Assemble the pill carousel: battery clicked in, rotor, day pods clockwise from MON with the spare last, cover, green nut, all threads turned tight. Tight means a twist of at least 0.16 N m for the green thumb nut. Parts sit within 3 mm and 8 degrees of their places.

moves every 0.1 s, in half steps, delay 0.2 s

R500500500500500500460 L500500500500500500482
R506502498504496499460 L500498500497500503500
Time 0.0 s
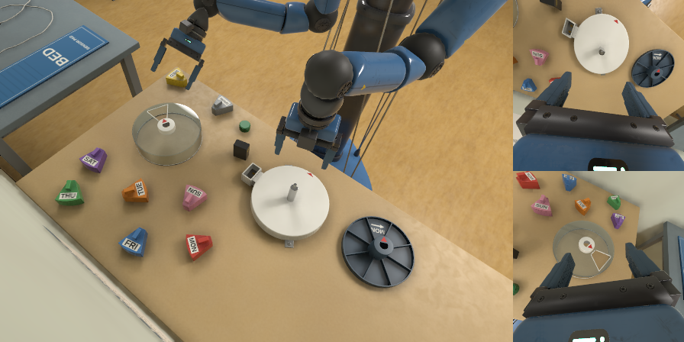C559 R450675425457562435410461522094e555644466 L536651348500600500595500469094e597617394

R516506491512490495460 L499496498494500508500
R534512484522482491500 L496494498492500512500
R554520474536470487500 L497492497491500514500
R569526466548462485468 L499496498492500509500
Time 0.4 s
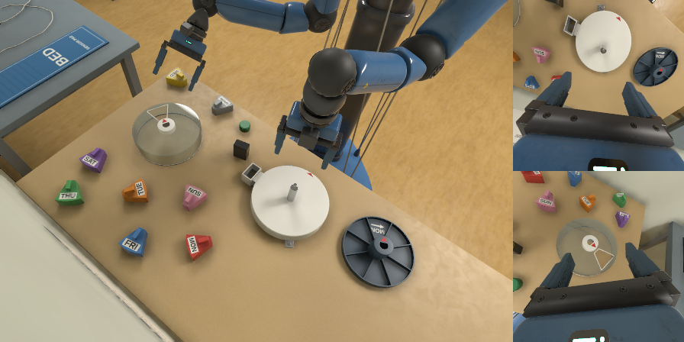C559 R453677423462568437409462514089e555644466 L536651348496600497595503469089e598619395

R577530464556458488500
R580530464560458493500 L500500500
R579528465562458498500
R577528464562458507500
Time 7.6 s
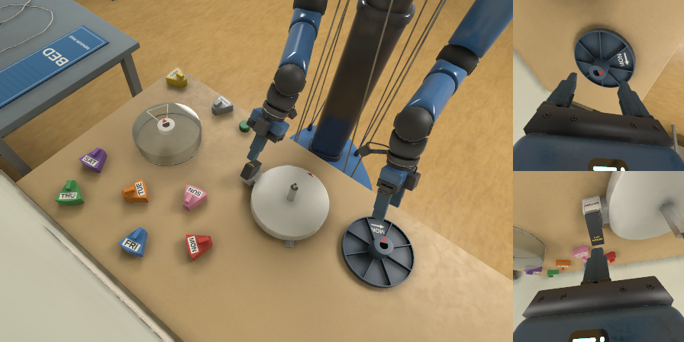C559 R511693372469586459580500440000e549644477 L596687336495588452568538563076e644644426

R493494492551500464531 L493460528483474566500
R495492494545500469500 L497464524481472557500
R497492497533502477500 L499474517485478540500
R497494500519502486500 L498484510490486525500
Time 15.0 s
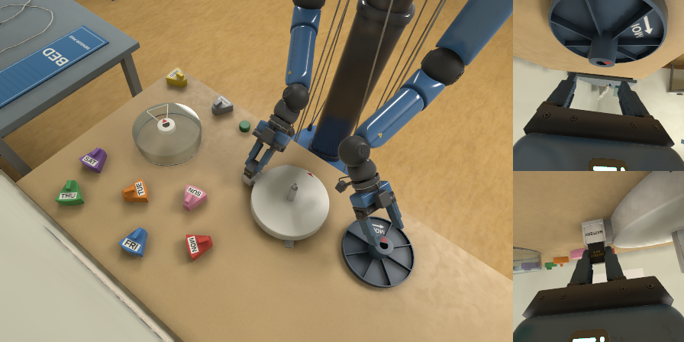C559 R512708374453562437580500440026e548642485 L598697322545557431584500555076e628640414

hold
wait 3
R500498500500500500514 L502502499
L506518495
L509534489
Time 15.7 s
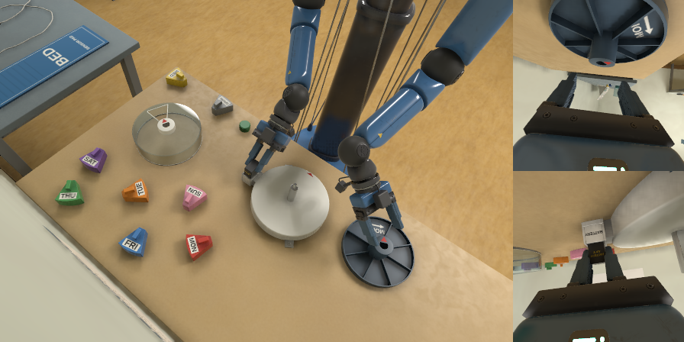C559 R512708374453562437580500440026e548642485 L598697322545557431584500555076e628640414

R500500500 L511544485
L511546485
R500500500 L509540486
L508532488
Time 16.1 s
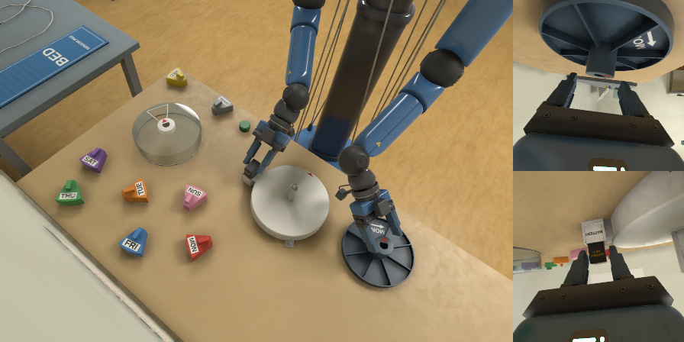C559 R512708374453562437580500440040e548642485 L600705319545557431584500555076e626639411

L505522493
L502512496
L502506499501500502500
hold
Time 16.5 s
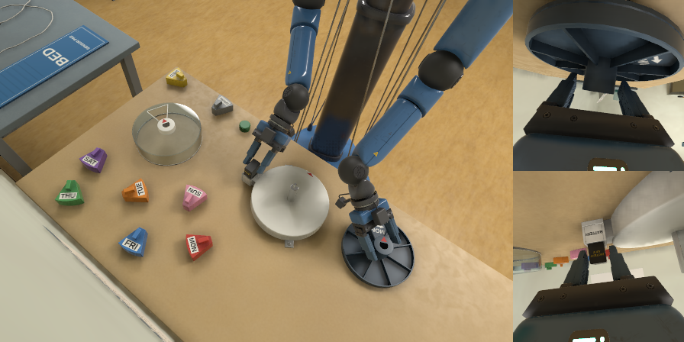C559 R512708374453562437580500440040e548642485 L601712317545557431584500555076e623637407

hold
L500500500500500500460
L500500500500500500460
L500500500500500500460
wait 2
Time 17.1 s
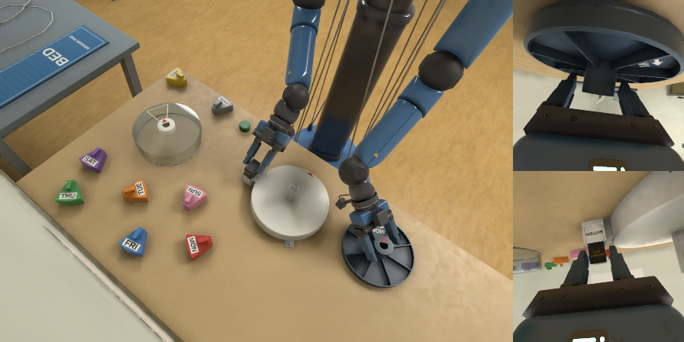C559 R512708374453562437580500440040e548642485 L601712317545558431584500555076e623636406

L500498500500500500460
L500498500500500500460
L500500500500500500490
L500500500500500500490
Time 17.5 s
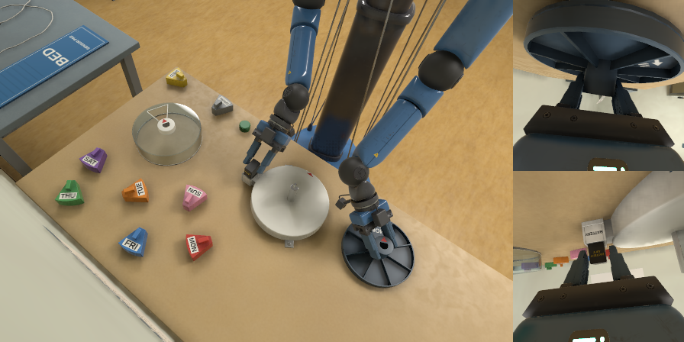C559 R512708374453562437580500440040e548642485 L602712317545558432584500555051e623636406

L498498501500500500490
hold
L500500500
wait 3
R500494500500500500490 L500494500
R500484500 L500486503
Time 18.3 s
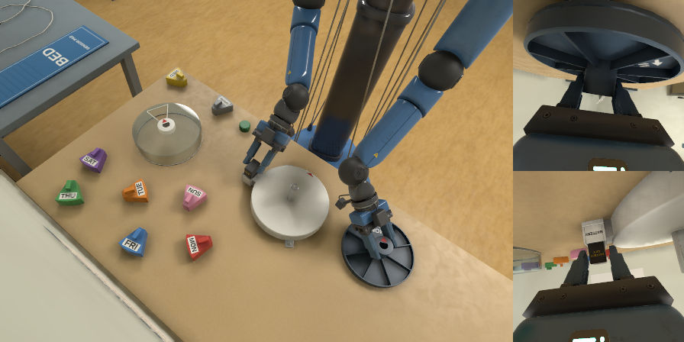C559 R512708374453562437580500440040e548642485 L601712317545558431584500555051e622636406

R498466501502500499500 L495472507500504500500
R498452501 L489460515500510500500
R500454500 L477448531499518498500
R501468502 L464440547499528498500
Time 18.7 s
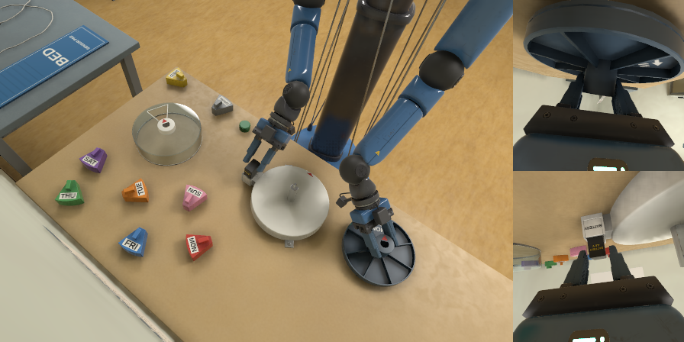C559 R512704374453562437580500440040e549642486 L601709317544558431584500554051e625638408

R501484502 L454436562498538501500
L446434572497544500500
L440432577499546498500
L438432578500546500500
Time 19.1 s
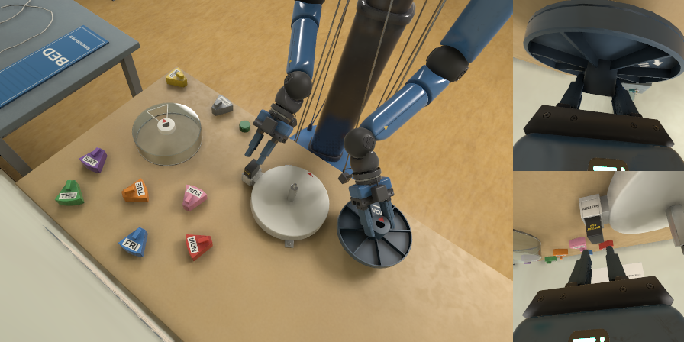C559 R512697374454563438580500440030e549641488 L593697328528558424594500535051e636643422

L443436574498544501500
L449444563497540500500
L463460546500528500500
L477476528500516500500
